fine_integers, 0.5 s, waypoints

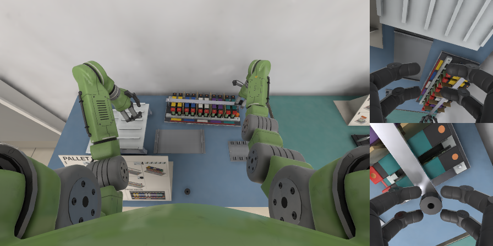R 616 -331 102, -1 0 -100, 84 -55 -1, 23, tips 19 -19 131, 18 20 130, -18 20 130, -18 -19 131. L 464 220 245, 8 -29 -95, 97 26 0, 32, tips 18 26 131, 18 -22 130, -18 -22 130, -18 22 131. Base. Head 0 62. Camera 99 0 825, 47 0 -88, 0 -100 0
61568,-33091,10162,-27596,-14905,138,2281,1863,-1931,13069,1842,1950,13025,-1842,1955,13048,-1842,-1943,13060,46442,21968,24500,17516,22884,-2676,3152,1832,2572,13101,1842,-2180,13032,-1842,-2169,13042,-1842,2156,13090,0,0,0,4,10818

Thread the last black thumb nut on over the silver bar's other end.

61560,-33113,10160,-27596,-14906,134,2259,1864,-1924,13070,1842,1935,13028,-1842,1989,13041,-1842,-1954,13052,41914,8666,20197,24527,16943,-2989,2581,1833,2067,13033,1842,-2084,13013,-1842,-2141,13014,-1842,2081,13068,-6,-1,-2,27,10808
